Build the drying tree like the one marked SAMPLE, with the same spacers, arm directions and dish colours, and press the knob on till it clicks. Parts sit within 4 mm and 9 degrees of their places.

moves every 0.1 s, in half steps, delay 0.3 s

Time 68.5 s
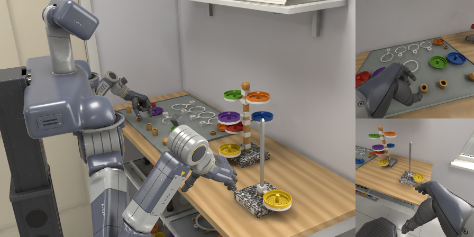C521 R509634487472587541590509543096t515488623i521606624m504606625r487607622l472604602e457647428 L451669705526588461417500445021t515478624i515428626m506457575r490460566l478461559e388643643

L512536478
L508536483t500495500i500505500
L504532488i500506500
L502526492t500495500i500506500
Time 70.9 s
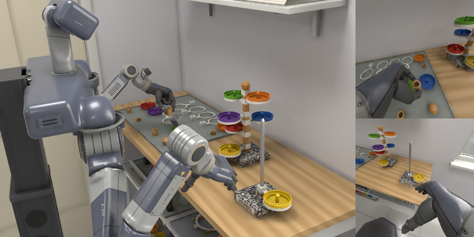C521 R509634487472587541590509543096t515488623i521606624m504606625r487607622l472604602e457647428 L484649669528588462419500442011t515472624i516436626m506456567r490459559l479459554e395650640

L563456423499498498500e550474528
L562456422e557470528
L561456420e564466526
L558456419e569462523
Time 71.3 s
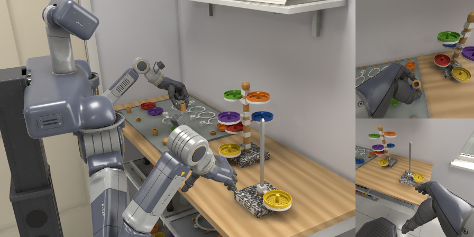C521 R509634487472587541590509543096t515488623i521606624m504606625r487607622l472604602e457647428 L499639652528588462420500441011t515472624i516436626m506456567r490459559l479459554e403644646

L557458417500502500500e571462519
L555460414e578456515
L552460413500502500500
L551460412499502498500
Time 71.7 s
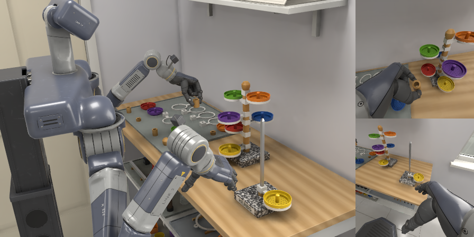C521 R509634487472587541590509543096t515488623i521606624m504606625r487607622l472604602e457647428 L512630635528588462419500441011t515472624i516436626m506456567r490459559l479459554e418636652

L552460413499504498500t502495499
L549460413e582448489
L549460413500502500500
L549462413500504500500
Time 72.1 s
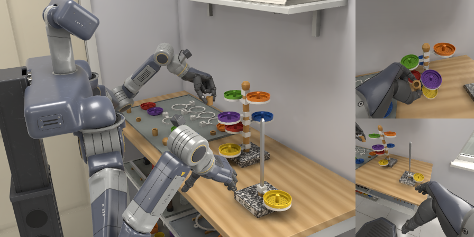C521 R509634487472587541590509543096t515488623i521606624m504606625r487607622l472604602e457647428 L524622616527588461418500443011t515472624i516436626m506456567r490459559l479459554e436627652

L551462412
L549462413499504498500e576450455
L548464411499506498500
L545466409499506498500
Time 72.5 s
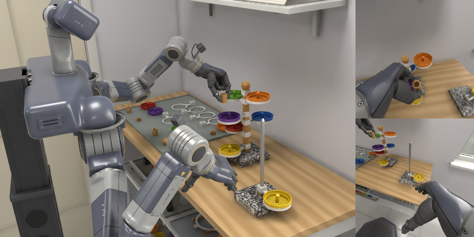C521 R509634487472587541590509543096t515488623i521606624m504606625r487607622l472604602e457647428 L536613596526588461417500444011t516472624i516436626m506456567r490459559l479459554e455616645

L542472405501510497500
L539476403502514499500e554462438
L535482401500518500500
L529486399499522498500t499494499
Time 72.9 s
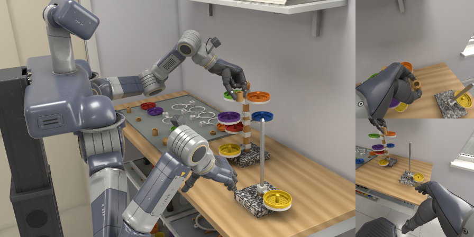C521 R509634487472587541590509543096t515488623i521606624m504606625r487607622l472604602e457647429 L546606576524588459414500449011t516472624i516436626m506456567r490459559l479459554e470607633

L525494400499526498500
L521498405499526498500e530488442
L514500423499522498500
L506500449499516498500
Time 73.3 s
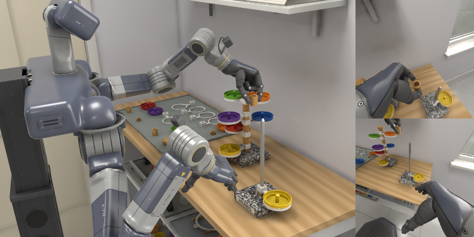C521 R509634486472587541590509543096t515488623i521606624m504606625r487607622l472604602e457647428 L553604554517588456407500464011t515472624i516436626m506456567r490459559l479459554e479602619

L500502474
L499500491500504500500
hold
hold
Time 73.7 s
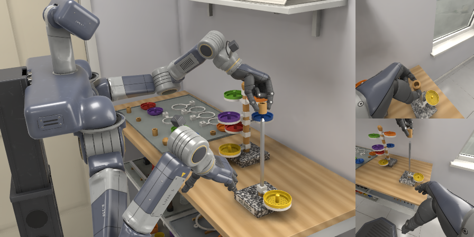C521 R509634486472587541590509543096t515488623i521606624m504606625r487607622l472604602e457647428 L556604541512588454403500476011t515472625i516436626m506456567r490459559l479459554e482600611

hold
Lt501495498
hold
L494500506
hold
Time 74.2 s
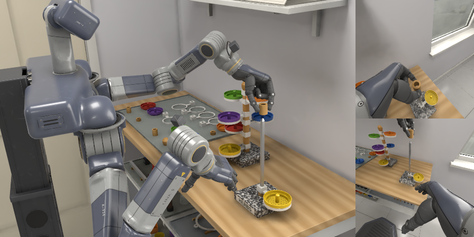C521 R509634486472587541590509543096t515488623i521606624m504606625r487607622l472604602e457647428 L556604540511588455403500477011t515472625i516436626m506456567r490459559l479459554e482600611

hold
L497498502
hold
Lt501493499i500507498
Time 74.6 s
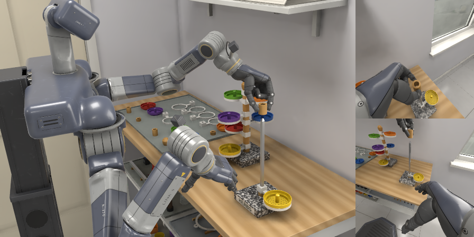C521 R509634487472587541590509543096t515488623i521606624m504606625r487607622l472604602e457647428 L556604541511588454403500477011t515472624i516436626m506456567r490459559l479459554e482601612

L496512500t502489498i501511497m500499499r500499499l500500499
L496526500t502487497i502513496m500499498r500499498l500499498
L496534500m500499498
L496538500m500500498r500499498l500499498
L496556500m500500498e493532511
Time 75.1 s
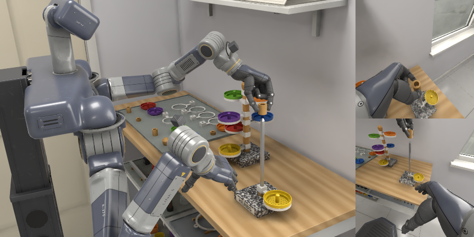C521 R509634486472587541590509543096t515488623i521606624m504606625r487607622l472604602e457647428 L555606541511588455403500476010t516471624i515436625m506456566r490458559l478459553e482603612

L496576500e491540512
L497590502
L498598501
L498604501
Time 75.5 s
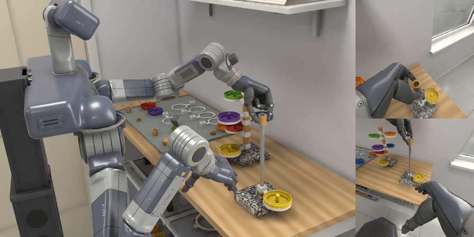C521 R509634486472587541590509543096t515488623i521606624m504606625r487607622l472604602e457647428 L555617541511588455403500477010t516471624i516437625m506455563r490457556l478458551e481610614

L497604502e479556508
L497604502e478552507
L497600502e478552502
L497586502e480546498
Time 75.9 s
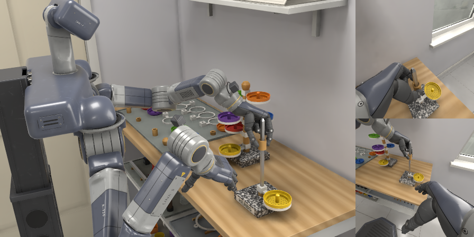C521 R509634486472587541590509543096t515488623i521606624m504606625r487607622l472604602e457647428 L555639541511588454403500477010t516471624i516437625m506455563r490457556l478458551e477623616

L498570501e485534498
L498550501e491522496
L497532502
L497514502
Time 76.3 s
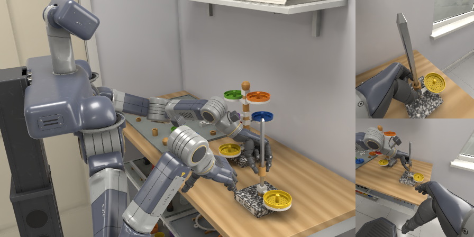C521 R509634487472587541590509543096t515488623i521606624m504606625r487607622l472604602e457647428 L555660541511588454403500477010t516471624i516437625m506455563r490457556l478458551e472633616

hold
hold
Lt500490497i501510497
L498496501t500496499i500504499
